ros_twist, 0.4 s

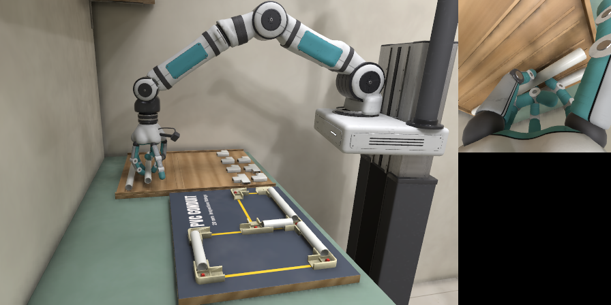R 725 94 47, 0 0 -100, 97 23 0, 28, tips 0 -9 148, 111 -36 130, 17 23 147, -16 23 147, 20 6 93. Base. Camera 468 1034 387, 1 -96 -28, -100 -1 3

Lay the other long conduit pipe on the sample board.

twist: {linear: {x: -0.161, y: 0.115, z: 0.072}, angular: {x: 0.00, y: 0.00, z: 0.00}}
gripper: {position: 0.013}
thumb: {thumb_x: 0.000, thumb_y: 0.000, thumb_z: 0.000}
index: {index_x: 0.000, index_y: 0.000, index_z: 0.000}
middle: {middle_x: 0.000, middle_y: 0.000, middle_z: 0.000}
ring: {ring_x: 0.000, ring_y: 0.000, ring_z: 0.000}
little: {little_x: 0.000, little_y: 0.000, little_z: 0.000}
cmd_vel: {linear: {x: 0.000, y: 0.000}, angular: {z: 0.000}}
